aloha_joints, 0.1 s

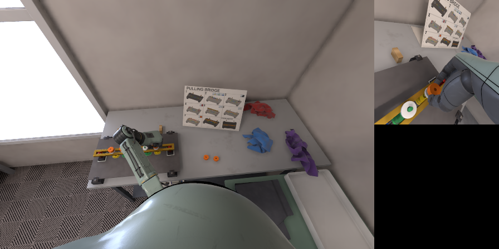R joints -46 18 86 -38 -103 85, 527 281 133, 1 0 -100, 67 -75 0, 14, tips 19 33 148, 21 79 150, 8 54 76, -14 52 68. Torso joints 836. Base. Head 10 53. Camera 103 13 948, 60 10 -80, 17 -98 0
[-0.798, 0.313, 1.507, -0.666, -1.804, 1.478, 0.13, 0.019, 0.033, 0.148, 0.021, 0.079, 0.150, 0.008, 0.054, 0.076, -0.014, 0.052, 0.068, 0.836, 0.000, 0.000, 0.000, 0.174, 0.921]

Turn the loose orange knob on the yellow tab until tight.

[-0.799, 0.396, 1.381, -0.661, -1.921, 1.687, 0.00, 0.018, 0.033, 0.148, 0.022, 0.079, 0.150, 0.008, 0.054, 0.076, -0.014, 0.052, 0.068, 0.836, 0.000, 0.000, 0.000, 0.172, 0.921]
